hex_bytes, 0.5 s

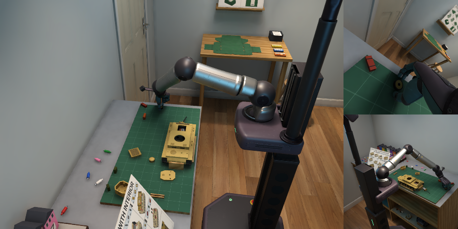R -68 981 1469, -1 100 1, 14 0 99, 43, tips 14 18 124, 24 75 125, 6 76 125, -10 40 66, -21 39 59. Base. Camera 1010, 0 58 82, 100 0 0

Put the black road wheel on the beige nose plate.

8017FB7FF800800800DEC8038B37E27F578A7F68007887E98018007EA8068027EC800800800
